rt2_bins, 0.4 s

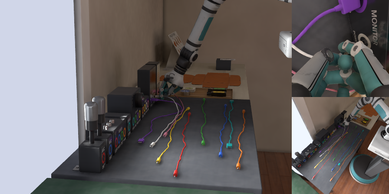R 688 -181 33, 47 2 -88, 30 -94 14, 15, tips 0 17 121, 8 -4 147, 4 8 147, 16 -13 99, 23 8 77. Base. Camera 359 1984 519, 19 -96 -21, -98 -19 0

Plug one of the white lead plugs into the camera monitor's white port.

0 134 129 130 128 128 128 219 128 128 128 128 128 128 128 128 128 128 128 128 128 128 128 128 128 128
